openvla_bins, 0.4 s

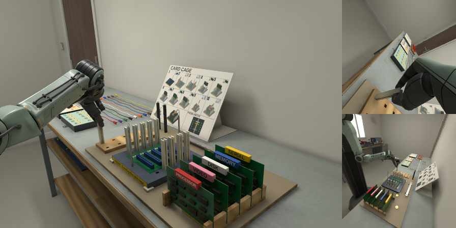R -278 29 985, 25 78 57, -60 -33 73, 1, tips 19 41 149, 21 72 150, 8 52 90, -14 49 80. Base. Camera 447, -4 -95 -32

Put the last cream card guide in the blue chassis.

127 107 121 128 128 128 0 129 132 127 129 125 127 128 128 124 128 128 123 128 128 128
